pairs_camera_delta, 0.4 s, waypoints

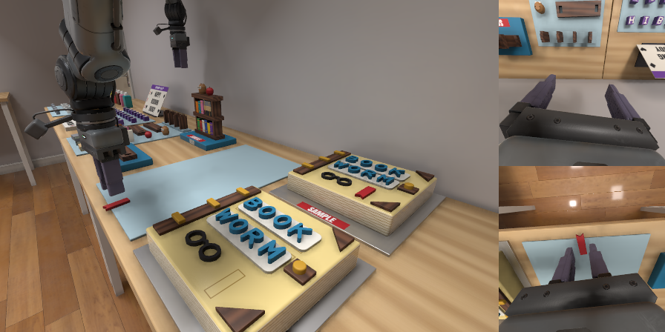R -279 39 516, 1 92 39, -72 -26 64, 29. L -307 -453 1138, 1 92 39, -50 -33 80, 94. Base. Camera 287, -1 -92 -39

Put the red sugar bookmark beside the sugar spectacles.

R: position x=+1 y=+26 z=+12 rotation rx=+0.1 ry=-0.2 rz=+0.0 | base forward=+0 left=+0 turn_left=+0.0
